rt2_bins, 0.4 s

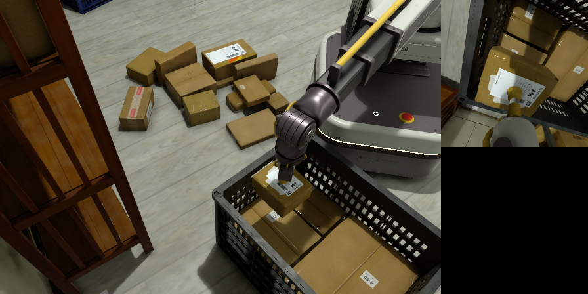R 613 -339 372, 0 0 -100, 4 100 0, 0. Camera 1126 -390 1117, -61 -13 -78, -20 98 -1

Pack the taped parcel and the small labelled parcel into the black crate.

0 140 144 57 127 128 126 255
